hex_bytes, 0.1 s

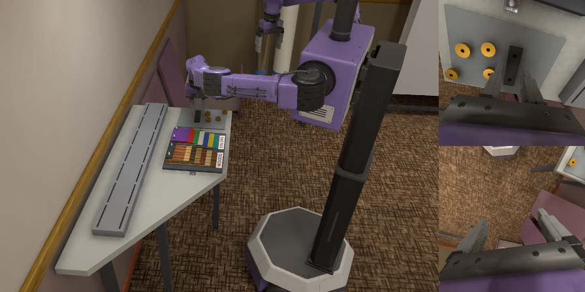R 233 678 1554, 0 100 0, -91 0 -42, 94. L -76 891 1363, 0 100 0, -100 0 2, 37. Base. Camera 935, 1 63 78, 100 -2 0

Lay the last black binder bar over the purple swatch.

8008008008008008000008077FC8508008008009C2800800800
